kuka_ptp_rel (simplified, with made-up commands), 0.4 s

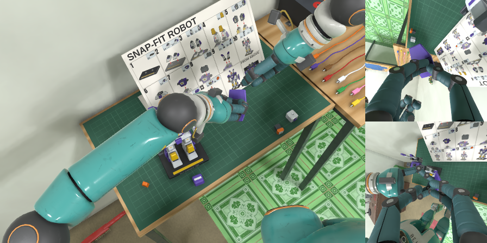R joints 72 80 -35 120 -74 66 -37, 439 -144 333, 30 59 -75, 23 -81 -54, 14, tips 0 -16 145, 12 15 146, -12 16 146. L joints 99 45 -74 106 -91 46 104, 451 -104 254, 18 -66 -73, 95 31 -4, 1, tips 0 9 144, 12 -2 143, -12 -17 147. Torso joints 477. Base. Camera 142 136 898, 46 -16 -88, -52 -84 -12

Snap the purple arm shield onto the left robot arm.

R: PTP_REL {A1 0.14, A2 -0.50, A3 -0.34, A4 -0.08, A5 -0.55, A6 -0.07, A7 0.28}
R: GRIP(14.5)
L: PTP_REL {A1 -3.79, A2 6.03, A3 3.84, A4 4.80, A5 -0.69, A6 -6.13, A7 -9.89}
L: GRIP(0.0)
